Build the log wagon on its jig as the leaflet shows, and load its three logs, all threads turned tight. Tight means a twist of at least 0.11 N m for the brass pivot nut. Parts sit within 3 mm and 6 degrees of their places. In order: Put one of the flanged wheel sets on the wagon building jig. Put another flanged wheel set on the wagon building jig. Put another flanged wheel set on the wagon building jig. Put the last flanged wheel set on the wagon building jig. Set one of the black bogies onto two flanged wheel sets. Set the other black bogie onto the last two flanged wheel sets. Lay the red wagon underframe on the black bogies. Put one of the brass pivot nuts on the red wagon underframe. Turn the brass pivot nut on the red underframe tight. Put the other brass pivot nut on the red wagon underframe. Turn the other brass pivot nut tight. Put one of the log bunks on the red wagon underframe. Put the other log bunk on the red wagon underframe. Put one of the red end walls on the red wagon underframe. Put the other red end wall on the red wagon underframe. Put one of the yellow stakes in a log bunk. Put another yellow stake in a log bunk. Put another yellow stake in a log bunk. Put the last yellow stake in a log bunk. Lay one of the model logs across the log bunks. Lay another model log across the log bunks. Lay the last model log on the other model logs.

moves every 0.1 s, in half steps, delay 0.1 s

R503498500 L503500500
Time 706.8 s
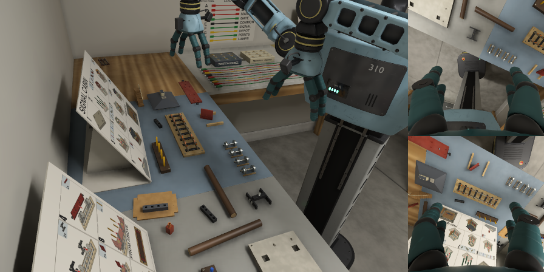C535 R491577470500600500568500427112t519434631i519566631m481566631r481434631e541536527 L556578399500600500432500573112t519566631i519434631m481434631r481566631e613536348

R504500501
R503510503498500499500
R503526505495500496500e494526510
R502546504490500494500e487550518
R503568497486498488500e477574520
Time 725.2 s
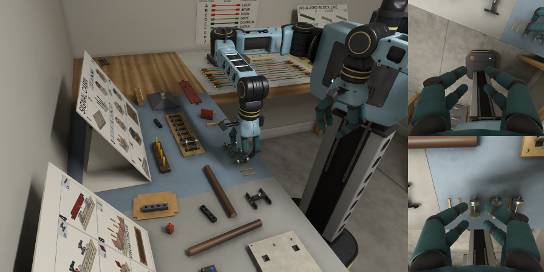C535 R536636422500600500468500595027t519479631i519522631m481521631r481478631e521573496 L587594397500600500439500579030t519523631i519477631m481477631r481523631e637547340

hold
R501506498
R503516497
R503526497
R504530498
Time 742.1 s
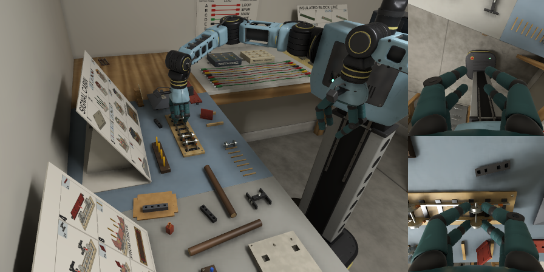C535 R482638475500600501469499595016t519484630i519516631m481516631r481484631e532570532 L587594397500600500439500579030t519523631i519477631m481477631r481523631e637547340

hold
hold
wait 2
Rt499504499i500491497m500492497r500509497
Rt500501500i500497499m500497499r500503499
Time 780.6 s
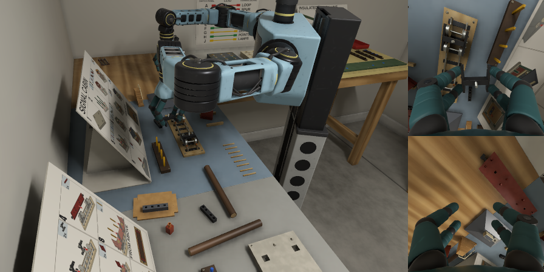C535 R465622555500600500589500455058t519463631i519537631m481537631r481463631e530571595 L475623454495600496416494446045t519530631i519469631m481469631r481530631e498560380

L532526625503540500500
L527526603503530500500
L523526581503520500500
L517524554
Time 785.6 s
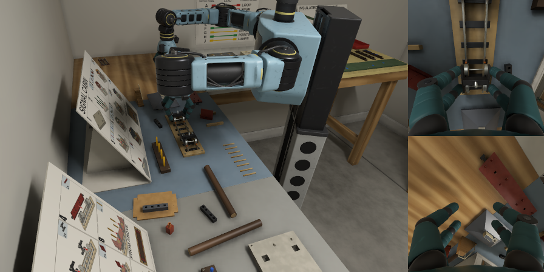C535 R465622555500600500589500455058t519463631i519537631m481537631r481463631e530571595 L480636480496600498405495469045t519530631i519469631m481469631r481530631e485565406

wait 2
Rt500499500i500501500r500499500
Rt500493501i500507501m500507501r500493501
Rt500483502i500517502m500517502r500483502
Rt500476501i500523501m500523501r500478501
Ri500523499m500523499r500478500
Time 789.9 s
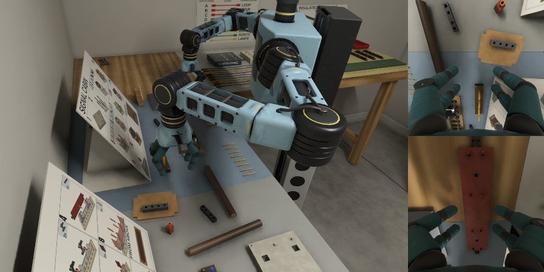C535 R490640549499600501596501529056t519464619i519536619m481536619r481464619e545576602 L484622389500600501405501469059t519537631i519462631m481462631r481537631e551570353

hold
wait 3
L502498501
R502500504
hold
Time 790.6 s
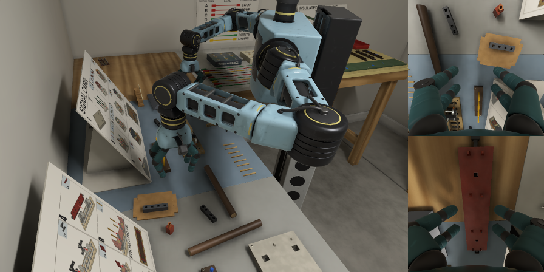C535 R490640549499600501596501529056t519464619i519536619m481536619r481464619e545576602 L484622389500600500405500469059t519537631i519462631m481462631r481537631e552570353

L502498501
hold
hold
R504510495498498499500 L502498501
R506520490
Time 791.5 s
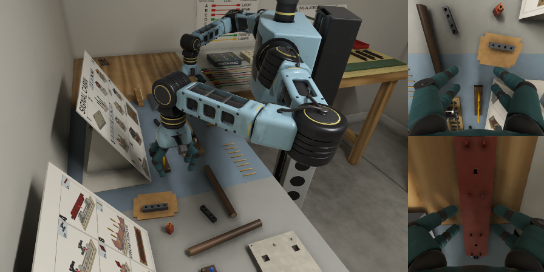C535 R491645548500600500595500530057t519464619i519536619m481536619r481464619e544577602 L484622389500600500405500469059t519537631i519462631m481462631r481537631e551570353

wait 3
R502500501
R502504501
R502506501
R502508501
hold
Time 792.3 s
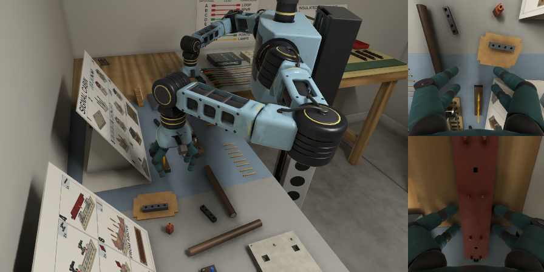C535 R491646548500600500595500530057t519464619i519536619m481536619r481464619e544578602 L484622389500600500405500469059t519537631i519462631m481462631r481537631e551570353

Rm500501500
Ri500501500
hold
Rt500508494i500492494m500492494r500508494
hold
R502504501
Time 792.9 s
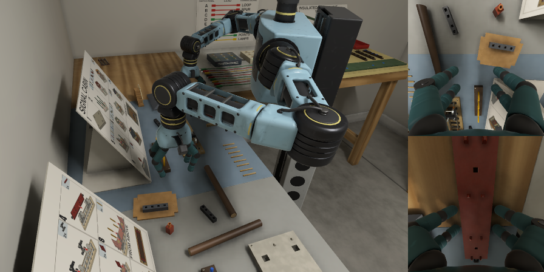C535 R491646548500600500595500530054t518465618i519535618m481535618r481465618e544578601 L484622389500600500405500469059t519537631i519462631m481462631r481537631e551570353

R503500500t500499500i500499500m500499500r500501500
R503502500t500502500i500496500m500496500r500504500
R503504500t500505498i500493498m500493498r500507498
Rt500505498i500494498m500494498r500506498
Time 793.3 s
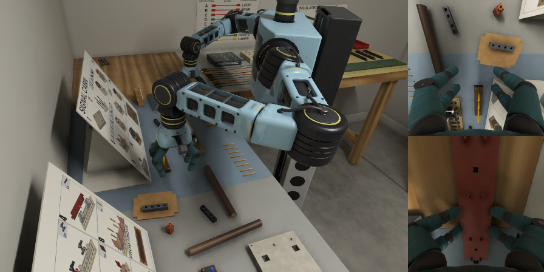C535 R491647548499600500595500530042t519471614i519529614m481529614r481471614e544578601 L484622389500600500405500469059t519537631i519462631m481462631r481537631e551570353

R503506500i500494497m500495497r500506497
Rt500503498i500495497m500495497r500506497
Rt500504498i500494497m500494497
Ri500493497m500493497r500507497
R502506501t500505498i500492497m500492497r500508497
Ri500491497m500491497r500509497
Rt500506497r500510496
Ri500490496m500490496
Rt500507497i500489495m500489495r500511495
hold
Rt500508496i500487494m500487494r500513494
R502498501
R502490501t500509496i500486494m500486494r500514494
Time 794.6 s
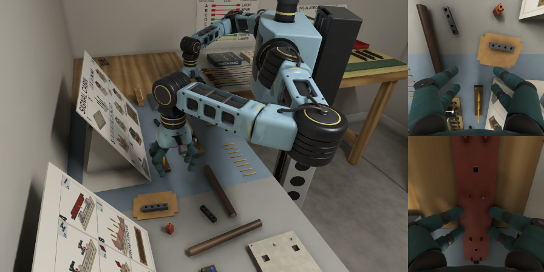C535 R491647548500600500595500530037t519473612i519527612m481527612r481473612e544578601 L484622389500600500405500469059t519537631i519462631m481462631r481537631e551570353

R503478500i500485493m500485493r500515493
R505456488
R506436471t500510495i500483492m500483492r500516492
R505422436t500511494i500483491m500483491r500517491
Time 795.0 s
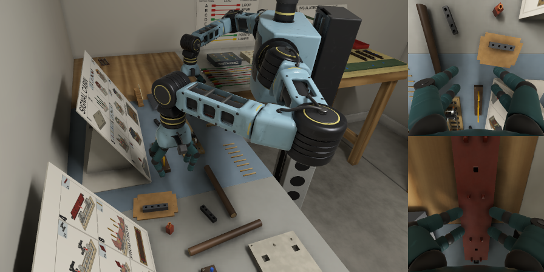C535 R491643547499600500595501530037t519473612i519527612m481527612r481473612e544578602 L484622389500600500405500469059t519537631i519462631m481462631r481537631e551570353

R507422400
R509432367t500512494i500481490m500481490r500518490
R512448349
R512462339498498499500e381502405
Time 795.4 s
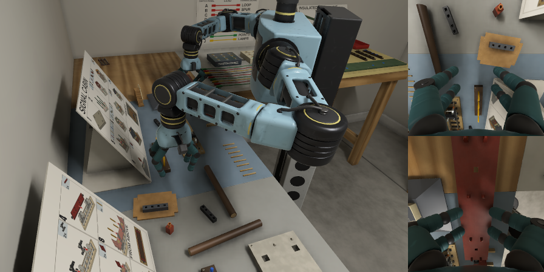C535 R492631531499600500595501530037t519473612i519527612m481527612r481473612e535577597 L484622389500600500405500469059t519537631i519462631m481462631r481537631e551570353

R514474335498498499500
R514482335
R515490333
R513496332
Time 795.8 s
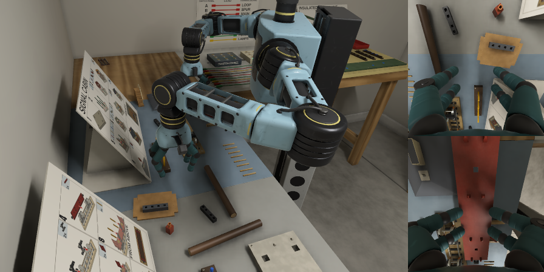C535 R493627505500600501595500531037t519473612i519527612m481527612r481473612e516577580 L484622389500600500405500469059t519537631i519462631m481462631r481537631e551570353

R515502333497498500500
R514508343
R513514360
R510518390
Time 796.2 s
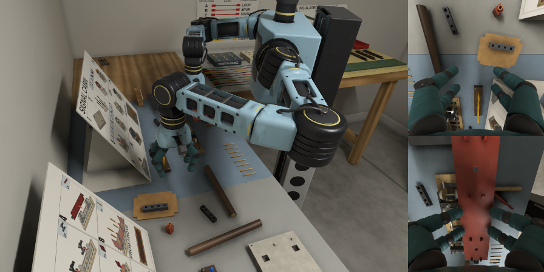C535 R495628478501600501595499531037t519473612i519527612m481527612r481473612e504578556 L484622389500600500405500469059t519537631i519462631m481462631r481537631e551570353

R507520422
R505516454
hold
L503498503
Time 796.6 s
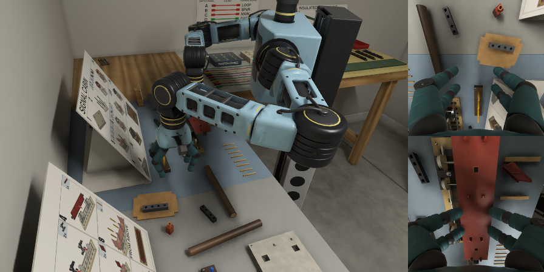C535 R496630465501600501595499532037t519473612i519527612m481527612r481473612e502579542 L484622389500600500405500469059t519537631i519462631m481462631r481537631e551570353

hold
hold
R499500502
R496500499
R491500498
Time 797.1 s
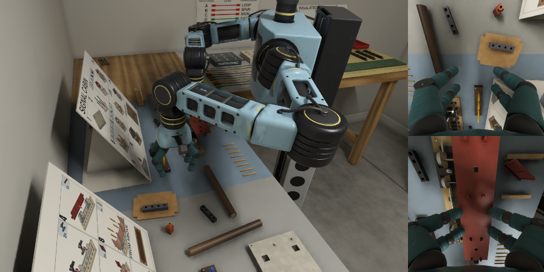C535 R496631465500600500595500532037t519473612i519527612m481527612r481473612e502580541 L484622389500600500405500469059t519537631i519462631m481462631r481537631e552570353

R490500496
R489500498
R489500498
R489500498
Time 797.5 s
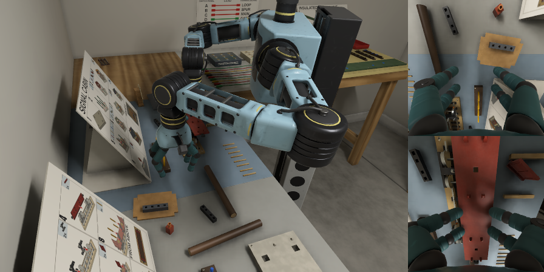C535 R494631464500600500595500532037t519473612i519527612m481527612r481473612e502580540 L484622389500600500405500469059t519537631i519462631m481462631r481537631e552570353

R490500496
R488502495
R488502495
R487502497500498500500
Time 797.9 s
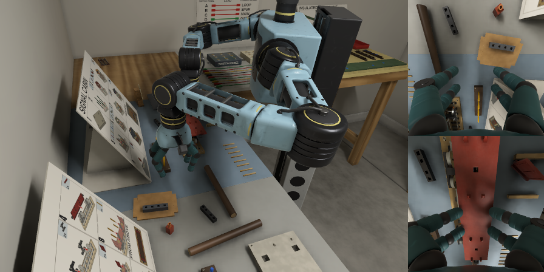C535 R492631463500600500595500532037t519473612i519527612m481527612r481473612e502580539 L484622389500600500405500469059t519537631i519462631m481462631r481537631e552570353

R489500498
R489500498
R490500496
R490500496
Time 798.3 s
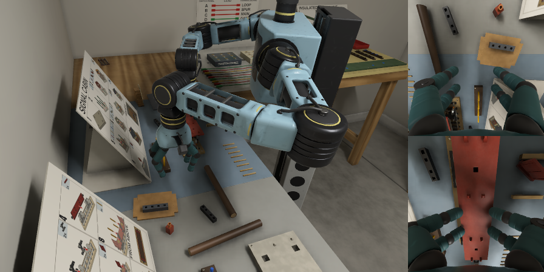C535 R490632462501600500595499532037t519473612i519527612m481527612r481473612e502579538 L484622389500600500405500469059t519537631i519462631m481462631r481537631e552570353

R490500496
R489502498
R491506498
R494508498
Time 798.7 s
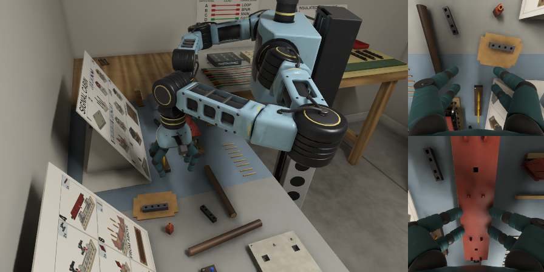C535 R487632462501600500595499532037t519473612i519527612m481527612r481473612e502579537 L484622389500600500405500469059t519537631i519462631m481462631r481537631e552570353

R497510500
R500512500
R502514501
R502512501
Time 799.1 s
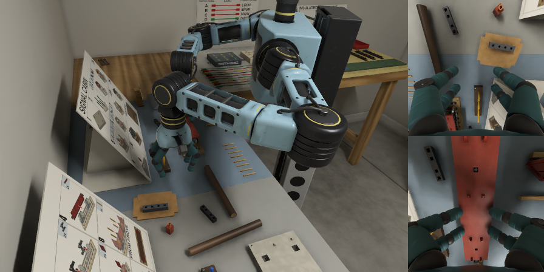C535 R486634461501600500595499532037t519473612i519527612m481527612r481473612e502580536 L484622389500600500405500469059t519537631i519462631m481462631r481537631e552570353

R502510501
R502508501
R503506503
R503506503
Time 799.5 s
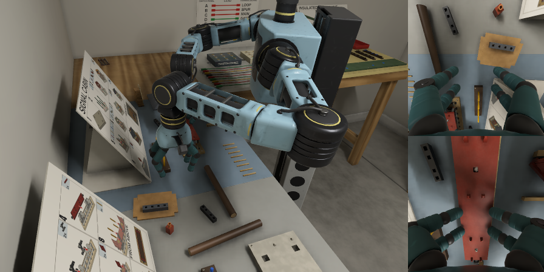C535 R486636461501600500595499532037t519473612i519527612m481527612r481473612e502581536 L484622389500600500405500469059t519537631i519462631m481462631r481537631e552570353

R503506503
R502498501
hold
hold
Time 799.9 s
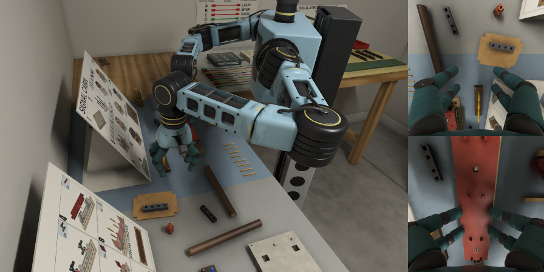C535 R486636461500600500595500532037t519473612i519527612m481527612r481473612e502581536 L484622389500600500405500469059t519537631i519462631m481462631r481537631e552570353

hold
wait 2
R503500503t500511495i500483492m500483491r500517492
Rt500505498i500492497m500492496r500508497
Rt500499500i500501500m500501500r500499500
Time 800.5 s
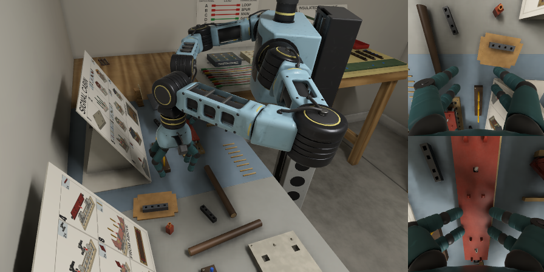C535 R486636461501600500595499532037t519473612i519527612m481527612r481473612e502581536 L484622389500600500405500469059t519537631i519462631m481462631r481537631e552570353

Rt500497502i500504503m500504503r500497503
Rt500494505i500507506m500507506r500493506
Rt500491507i500511508m500511508r500490508
Rt500490507i500511507m500510507r500488507
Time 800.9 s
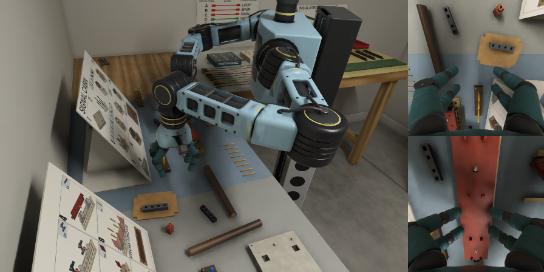C535 R486636461500600500595500532042t519471614i519529614m481529615r481472614e502581536 L484622389500600500405500469059t519537631i519462631m481462631r481537631e552570353

Rt500492505i500506503m500504502r500488506
R502502501t500495503i500501500r500491504 Lt500498500i500502500m500502500r500498500
Rt500498501r500495502 L504492490500502500500t500488500i500512500m500512500r500488500
R503496503t500503500i500496500m500497500r500505499 L508484472500504500500
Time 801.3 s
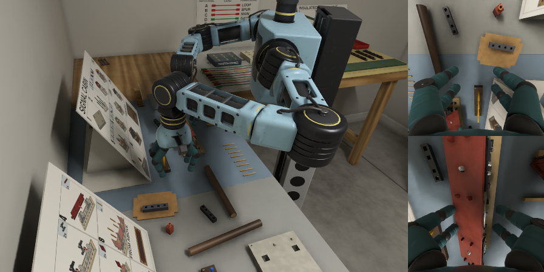C535 R486636461500600500595500532062t519460621i519538620m481537620r481460621e502581536 L484622389500600500405500469059t519537631i519463631m481463631r481537631e551570353

R503488503t500507498i500493499m500494499r500511497 L514478441500516500500t500488500i500512500m500512500r500488500
R503478503m500494500r500511497 L519478411500530500500t500498500i500503500m500503500r500497500
R506468518t500505498i500494499m500495499r500508498 L524482383499554502500t500495499i500508498m500508498r500492498
R506458539t500499499i500504499m500504499r500497499 L528486363499574502500t500499500i500502500m500502500r500499500e559514509
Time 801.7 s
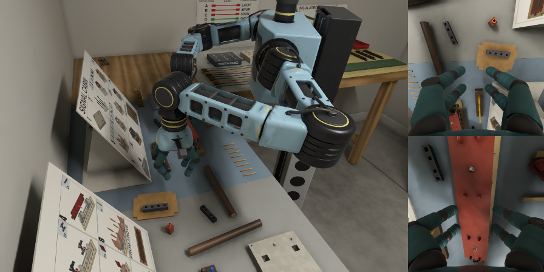C535 R486635461501600500595500532052t519465620i519533619m481533619r481466619e502580537 L485619381500600500403501476034t519524631i519474631m481475631r481525631e556571353

R510456577i500505500m500505500r500495500 L532494350499588502500t500495499i500507498m500507498r500493498e550514509
R514458612t500497500 L533502346499596502500t500501500i500500501m500500501r500500501e540510508
R516466643 L534512344499600502500t500496499i500506499m500506499r500494499e529504506
R519472659 L534520344499600502500t500500501i500500501m500500501r500501501e517502504
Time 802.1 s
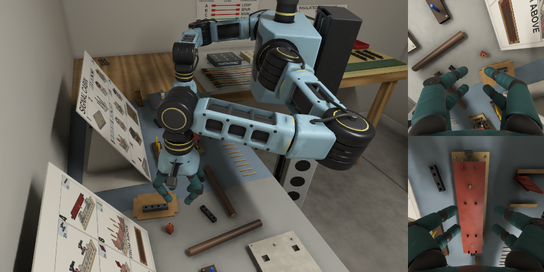C535 R487628471500600499595500532055t519464619i519535619m481535619r481465619e502578547 L489618358500600501402500520026t519521630i519479630m481479630r481520630e565573355

R521478666 L531534347497600503500t500496499i500506498m500506498r500494498e504500501
R519482667503500500500 L532550350496600502500t500501501i500498501m500498501r500502501e496496499
R521484669 L527566370496592502500e487496497
R521488669 L523580393496582502500e480500496
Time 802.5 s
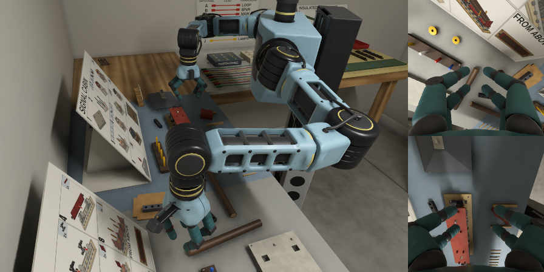C535 R490624496499600499595501532057t519463619i519536619m481536619r481464619e509576571 L494623333500600502427499568021t519519630i519482630m481482630r481518630e567573355

R522490661 L517580428496560502500
R519492652 L513570458496536502500
R516494625 L507548480496518502500
R513494598 L504526493
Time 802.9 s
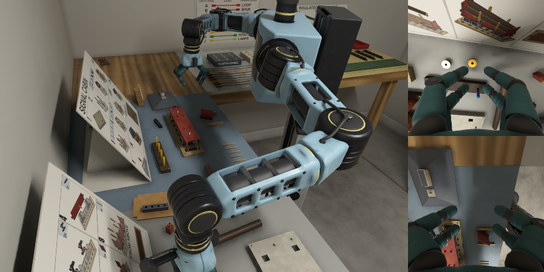C535 R493622522499600499595501532057t519463619i519536619m481536619r481464619e526574591 L497635319500600501457499590026t519521631i519479631m481479631r481521631e564573355

R509498563 L501510498
hold
R504500514
hold
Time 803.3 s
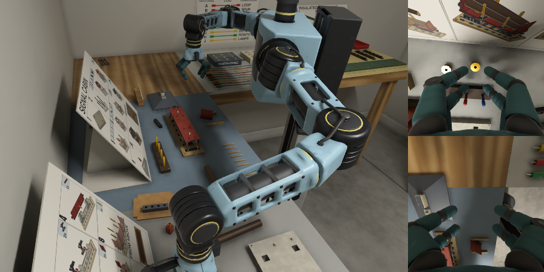C535 R494622534500600500595501532057t519463619i519536619m481536619r481464619e536573598 L497639318500600500460500592026t519521631i519479631m481479631r481521631e564573354

hold
hold
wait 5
L503502503500504500500
L504506501500506500500
